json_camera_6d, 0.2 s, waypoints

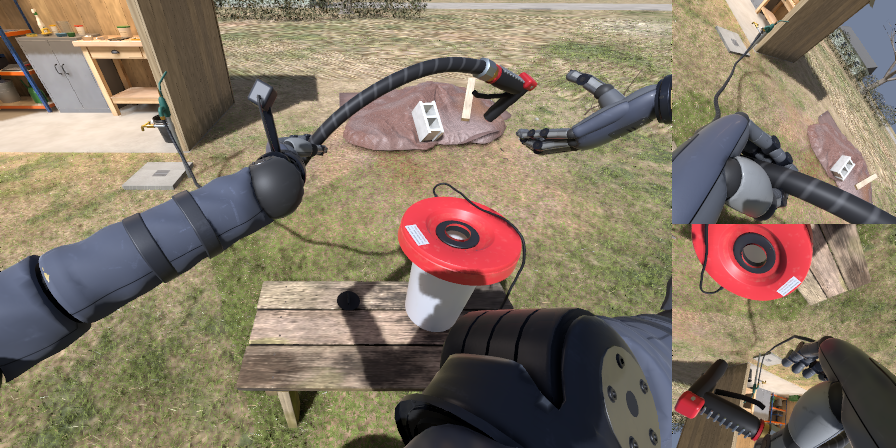R 366 -197 484, -36 -64 67, -33 76 55, 85, tips 15 -3 124, 21 97 125, 4 97 125, -12 98 121, -28 97 106. L -39 -152 529, 61 -39 69, 79 19 -59, 2, tips 1 -32 122, 21 -47 123, 3 -51 125, -11 -69 121, -20 -98 103. Head -45 39. Camera 1340, 0 -78 -63
{"right": {"position": [0.366, -0.197, 0.484], "rotation": [0.870, 0.024, 0.493, -0.333, 0.765, 0.551], "gripper": 0.085, "thumb": [0.015, -0.003, 0.124], "index": [0.021, 0.097, 0.125], "middle": [0.004, 0.097, 0.125], "ring": [-0.012, 0.098, 0.121], "little": [-0.028, 0.097, 0.106]}, "left": {"position": [-0.039, -0.152, 0.529], "rotation": [-0.103, -0.900, -0.423, 0.785, 0.187, -0.590], "gripper": 0.002, "thumb": [0.001, -0.032, 0.122], "index": [0.021, -0.047, 0.123], "middle": [0.003, -0.051, 0.125], "ring": [-0.011, -0.069, 0.121], "little": [-0.020, -0.098, 0.103]}, "head": [-0.782, 0.680]}

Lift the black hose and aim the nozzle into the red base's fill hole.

{"right": {"position": [0.367, -0.196, 0.480], "rotation": [0.870, 0.023, 0.493, -0.334, 0.763, 0.554], "gripper": 0.084, "thumb": [0.015, -0.003, 0.124], "index": [0.021, 0.097, 0.125], "middle": [0.004, 0.097, 0.125], "ring": [-0.012, 0.098, 0.121], "little": [-0.028, 0.098, 0.106]}, "left": {"position": [-0.035, -0.155, 0.520], "rotation": [-0.186, -0.907, -0.378, 0.783, 0.095, -0.614], "gripper": 0.000, "thumb": [0.021, -0.080, 0.098], "index": [0.019, -0.029, 0.113], "middle": [0.005, -0.036, 0.117], "ring": [-0.012, -0.063, 0.120], "little": [-0.027, -0.081, 0.109]}, "head": [-0.782, 0.681]}
